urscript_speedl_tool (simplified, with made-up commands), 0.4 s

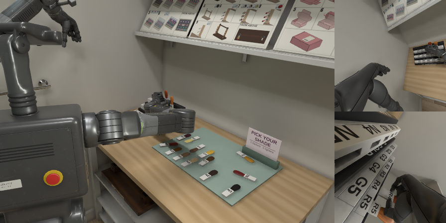R 14 493 1342, 77 0 64, -64 0 77, 10, tips 17 29 107, 18 64 108, 6 45 63, -10 43 56, -22 42 51. L -422 142 1094, 1 100 8, -20 8 -98, 96, tips 15 12 123, 21 -106 124, 4 -106 125, -13 -107 122, -28 -104 102. Base. Camera 650, 1 39 92, 100 -3 0

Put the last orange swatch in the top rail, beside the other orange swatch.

right: speedl(in_tool([0.016, 0.001, 0.000, 0.04, 0.01, 0.03]), a=5)
right: rq_move(255)
right: set_thumb([0.000, 0.000, 0.000])
right: set_index([0.000, 0.000, 0.000])
right: set_middle([0.000, 0.000, 0.000])
right: set_ring([0.000, 0.000, 0.000])
right: set_little([0.000, 0.000, 0.000])
left: speedl(in_tool([0.000, 0.000, 0.000, 0.00, 0.00, 0.00]), a=5)
left: rq_move(0)
left: set_thumb([0.000, 0.000, 0.000])
left: set_index([0.000, 0.000, 0.000])
left: set_middle([0.000, 0.000, 0.000])
left: set_ring([0.000, 0.000, 0.000])
left: set_little([0.000, 0.000, 0.000])
set_base([0.000, 0.000, 0.000])
